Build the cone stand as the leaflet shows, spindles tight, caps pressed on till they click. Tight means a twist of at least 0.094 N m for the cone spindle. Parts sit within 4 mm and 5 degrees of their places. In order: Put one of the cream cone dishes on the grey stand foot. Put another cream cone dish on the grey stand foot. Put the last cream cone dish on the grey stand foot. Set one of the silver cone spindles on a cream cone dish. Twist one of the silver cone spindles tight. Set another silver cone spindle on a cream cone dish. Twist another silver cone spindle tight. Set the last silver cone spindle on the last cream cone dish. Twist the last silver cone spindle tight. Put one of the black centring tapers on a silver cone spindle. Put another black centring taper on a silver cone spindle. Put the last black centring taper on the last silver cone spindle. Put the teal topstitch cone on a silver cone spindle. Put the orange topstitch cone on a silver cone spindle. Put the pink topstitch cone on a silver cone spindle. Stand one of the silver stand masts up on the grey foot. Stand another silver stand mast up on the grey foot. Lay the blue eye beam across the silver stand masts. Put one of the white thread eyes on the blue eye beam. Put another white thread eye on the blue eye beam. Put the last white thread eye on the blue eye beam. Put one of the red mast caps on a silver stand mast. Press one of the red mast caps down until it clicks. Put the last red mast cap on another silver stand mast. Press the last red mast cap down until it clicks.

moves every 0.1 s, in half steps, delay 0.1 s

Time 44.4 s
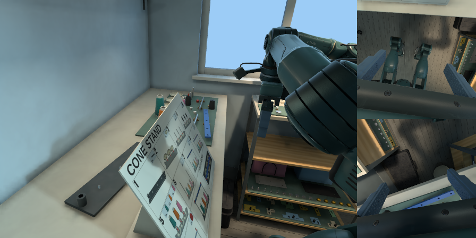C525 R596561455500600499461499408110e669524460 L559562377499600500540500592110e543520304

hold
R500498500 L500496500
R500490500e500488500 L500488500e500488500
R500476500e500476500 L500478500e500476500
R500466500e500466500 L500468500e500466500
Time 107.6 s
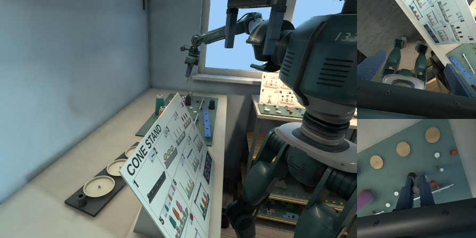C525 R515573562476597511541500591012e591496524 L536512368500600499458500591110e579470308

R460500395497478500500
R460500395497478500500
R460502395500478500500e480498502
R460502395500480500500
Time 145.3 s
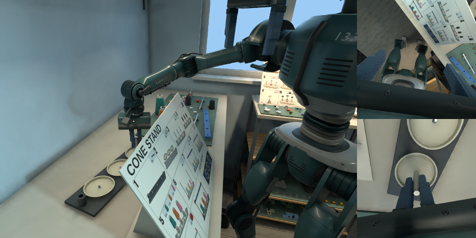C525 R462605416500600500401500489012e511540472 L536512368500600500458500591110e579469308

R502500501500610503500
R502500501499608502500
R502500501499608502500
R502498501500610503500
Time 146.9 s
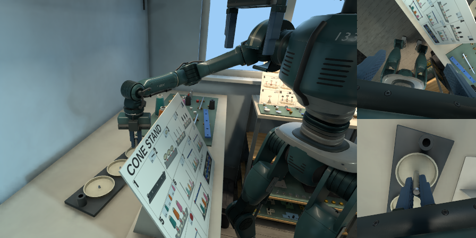C525 R462605416500600500600500505012e514549470 L536512368500600500458500591110e579469308

hold
hold
R502500501500500500512
hold
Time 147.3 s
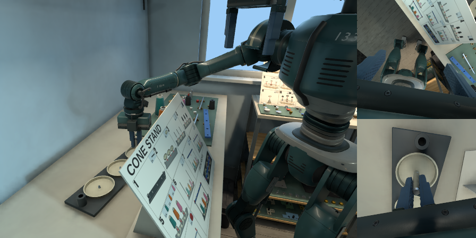C525 R462605416500600500600500494012e514549470 L536512368500600500458500591110e579469308

hold
hold
R500500500
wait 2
R500474500
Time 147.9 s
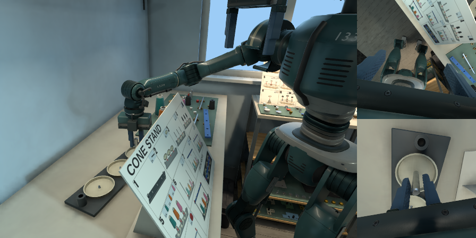C525 R462605416500600500600500494024e514549470 L536512368500600500458500591110e579469308

R499446502
R502418507500496500500
R507406516500490500508
R513410543500476500500
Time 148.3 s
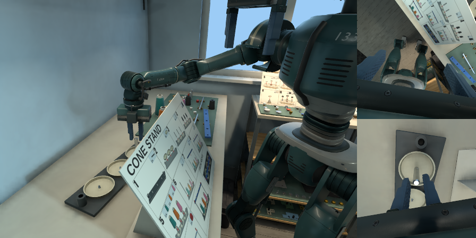C525 R462595416500600500600500495024e513546472 L536512368500600500458500591110e579469308

R526430569500462500500
R535458592501452498500
R540484602500446497500
R540498605500444497500
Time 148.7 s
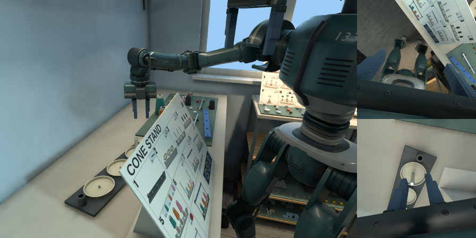C525 R467580430499600500598501520032e516538486 L536512368500600500458500591110e579470308

R540500607501442498500
R540502605501442498500
R540502605501442498500
R540500607501442498500
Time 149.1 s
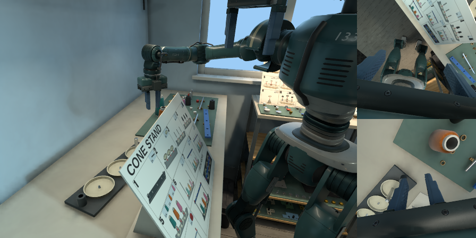C525 R476580452500600500581500559032e529530505 L536512368500600500458500591110e579470308

R540500607500442497500
R541500606500442497500
R541500606500442500500
R541500606500442500500
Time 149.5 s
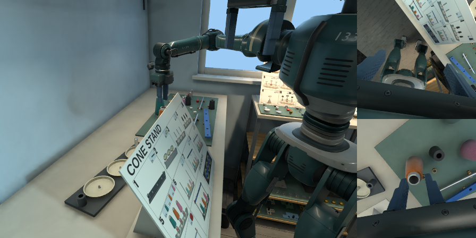C525 R485580475500600500549500587032e545515518 L536512368500600500458500591110e579470308

R541500606501442498500e565434516
R540502605501442498500e559450511
R540502607500442497500e559458508
R542500609500442497500
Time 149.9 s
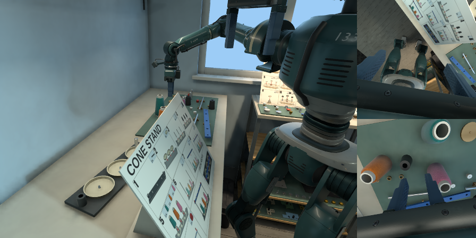C525 R492580495500600500515500599032e559500522 L536512368500600500458500591110e579470308

R541500606500442497500
R541500606501440498500
R541500603500440500500
R540500605501442498500
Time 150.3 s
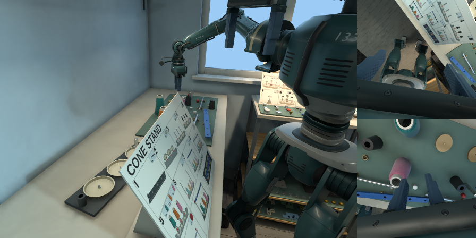C525 R502580520500600500467500595032e569493523 L536512368500600500458500591110e579470308

R540500605501442498500e529510506
R541500606500442497500
R541500606498442499500
R541500606500440497500
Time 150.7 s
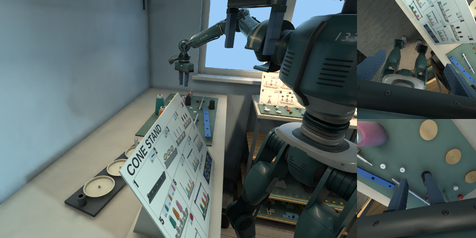C525 R509581540500600500435500576032e576495524 L536512368500600500458500591110e579470308

R541502603501440498500
R541504603500442500500
R540508602498444499500
R533532588500450497500
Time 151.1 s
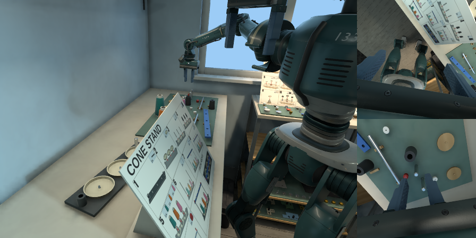C525 R519581565500600500407500538032e577500525 L536512368500600500458500591110e579470308

R524556568501462498500
R513558537500478500500
R504546517502490501500
R502526504
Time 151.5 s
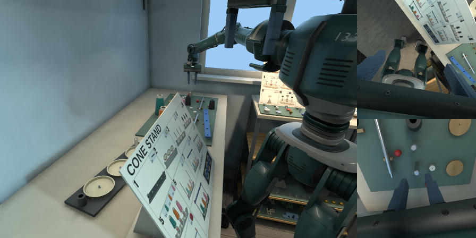C525 R525591580500600499401500511032e569510526 L536512368500600500458500591110e579470308

hold
hold
R500500500
R498504499
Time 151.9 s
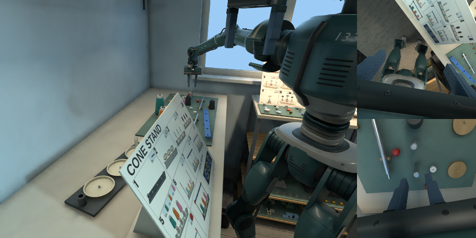C525 R525594581499600500400499510032e569511526 L536512368500600500458500591110e579470308

R497518497e496514502
R497534497
R497546497
R500550500
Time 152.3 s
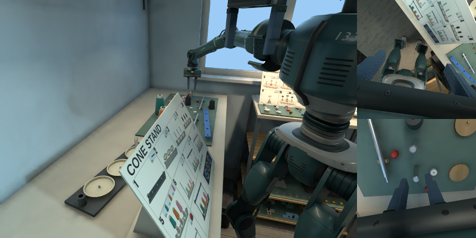C525 R525598580500600500400500510032e568514526 L536512368499600500458500591110e579469308

R499544502
R499532502
R499518502
hold
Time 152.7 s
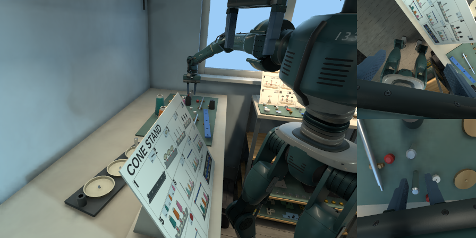C525 R524608580500600500400500510032e563519525 L536512368500600500458500591110e579469308

hold
R501498498500500500468
hold
hold
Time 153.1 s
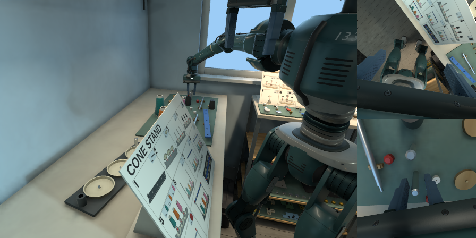C525 R524608580500600500400500510025e563519525 L536512368500600500458500591110e579469308

hold
hold
hold
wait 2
R498478499
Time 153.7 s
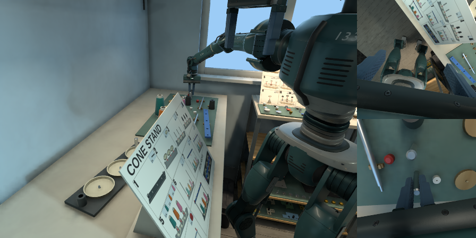C525 R525608580500600500400500510012e563519525 L536512368500600500458500591110e579469308

R494454495500498500500
R476438482500494500500
R455436467500488500500
R432456450498482499500
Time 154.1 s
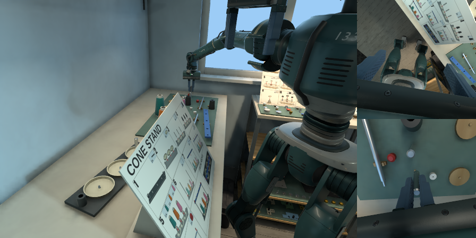C525 R522599579500600500400500508011e566514526 L536512368500600500458500591110e579469308

R417482440498480499500
R409498434500478500500
R409502434500478500500
R411502435500478500500
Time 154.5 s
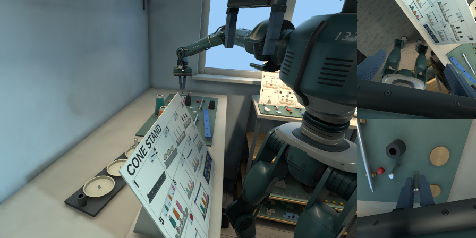C525 R506593567500600500400500493011e561511524 L536512368500600499458500591110e579469308

R412502436500478500500
R414502435499478502500
R415502430499476502500
R420500424500476500500
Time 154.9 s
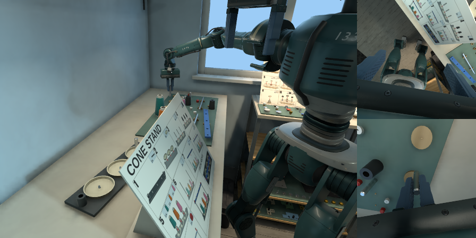C525 R487593553500600500403500477011e551515521 L536512368500600499458500591110e579469308

R425500421500476500500
R431500418500476500500
R435500413500476500500
R437500410502476501500
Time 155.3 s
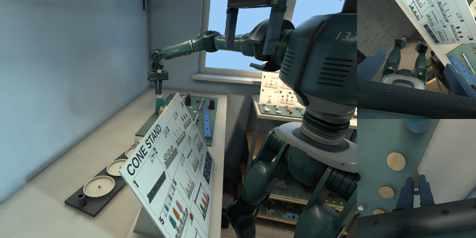C525 R471593536500600500409500459011e540519515 L536512368500600499458500591110e579469308

R439502409499474502500
R441502408499474502500e450508463
R445500407500474500500
R450498405500474500500
